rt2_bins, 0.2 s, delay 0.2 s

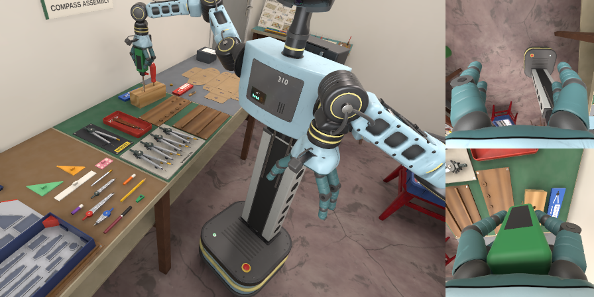R 186 -676 227, 2 3 -100, 26 -96 -2, 36, tips 19 -24 130, 19 28 131, -19 5 125, -19 -16 128. L 369 288 332, 1 0 -100, 0 -100 0, 112, tips 19 66 131, 19 -66 131, -19 -66 131, -19 66 131. Base. Camera 786 421 731, -59 -52 -62, -72 68 11

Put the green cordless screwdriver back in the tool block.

0 127 123 126 129 127 123 208 128 128 128 128 128 128 128 128 128 128 128 128 128 128 128 128 128 128 0 128 128 128 128 128 128 128 128 128 128 128 128 128 128 128
